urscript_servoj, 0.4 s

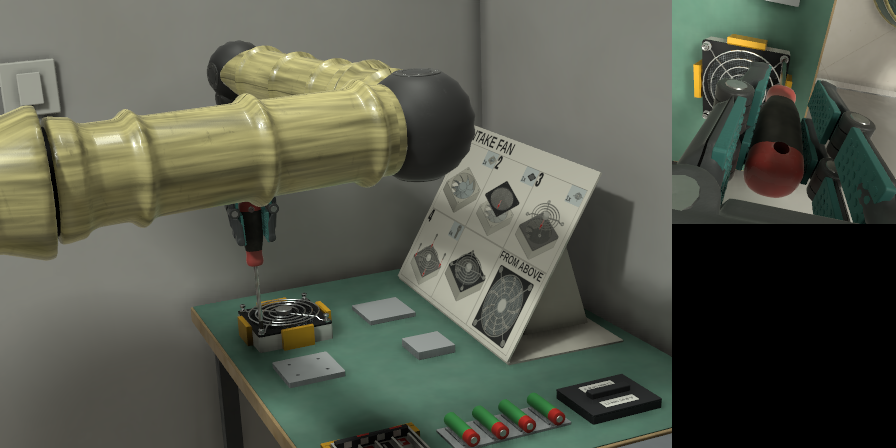R joints 90 15 91 100 -91 -90 17, 666 152 198, 2 1 -100, -92 39 -1, 31. Torso joints 680. Base. Camera -109 -1119 631, 57 78 -28, 80 -60 -6
servoj([1.5622, 0.2683, 1.5843, 1.7448, -1.5916, -1.5749, 0.3034])
rq_move(185)
set_torso([0.680])
set_base([0.000, 0.000, 0.0000])

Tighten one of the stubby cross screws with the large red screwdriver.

servoj([1.5486, 0.2660, 1.5927, 1.7402, -1.5877, -1.5849, 1.1274])
rq_move(255)
set_torso([0.683])
set_base([0.000, 0.000, -0.0001])
